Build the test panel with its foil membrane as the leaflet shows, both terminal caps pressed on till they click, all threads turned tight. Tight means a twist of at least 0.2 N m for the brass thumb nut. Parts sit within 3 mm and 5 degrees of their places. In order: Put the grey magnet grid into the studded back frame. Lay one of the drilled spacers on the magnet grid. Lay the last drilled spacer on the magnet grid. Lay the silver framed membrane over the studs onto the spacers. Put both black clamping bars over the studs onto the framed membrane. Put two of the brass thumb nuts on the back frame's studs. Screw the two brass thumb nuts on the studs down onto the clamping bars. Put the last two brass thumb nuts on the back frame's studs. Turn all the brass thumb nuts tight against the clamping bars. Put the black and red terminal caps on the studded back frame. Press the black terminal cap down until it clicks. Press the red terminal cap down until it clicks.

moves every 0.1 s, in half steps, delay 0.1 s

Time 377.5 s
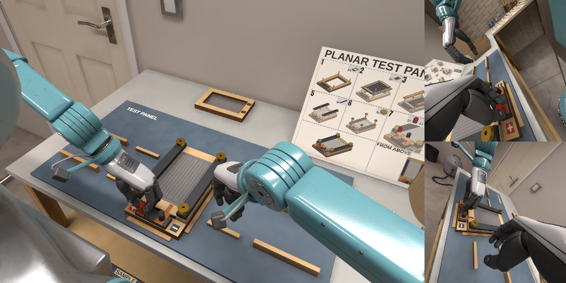C541 R507619335500600500462500592026t515526624i524567626m507567625e560567255 L460637350500600500402500521012t515467625i524439625m507441626e375570391

Lt500502500i500497500m500497500
Lt500503500i500497500m500497500
Lt500507500i500493500m500492500
Li500495500
Li500497500
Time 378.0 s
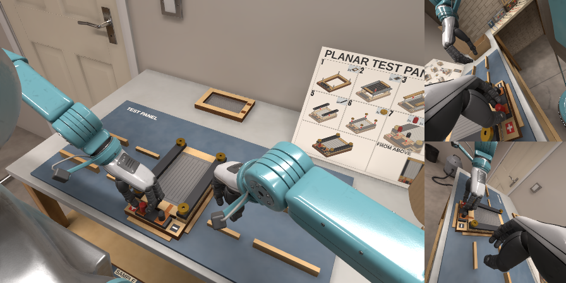C541 R507619335500600500462500592026t515526624i524567626m507567625e560567255 L459637350500600500402500521024t515472625i524433625m507434626e375570391

Lm500499500
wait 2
L500494500
L500484500
L499468502
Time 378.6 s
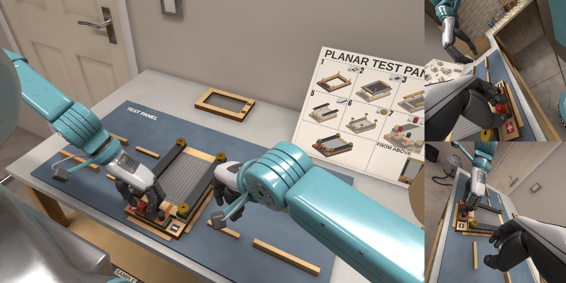C541 R507619335500600500462500592026t515526624i524567626m507567625e560567255 L459637350500600500402500521026t515474625i524433625m507433626e375569391

L495452506
L483444519500496500500
L467444535500490500500
L448452553500486500500e414472481
